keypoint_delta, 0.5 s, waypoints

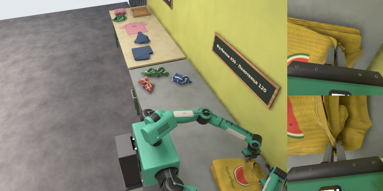R 703 1411 586, -7 100 6, 99 6 16, 9. L 674 1409 786, -3 99 -11, 99 5 16, 6. Base. Camera 2297, -4 68 74, 100 6 0

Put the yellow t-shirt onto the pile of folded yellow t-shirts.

R502502501484499497514501502 L502502499531502506467499496 B500500500
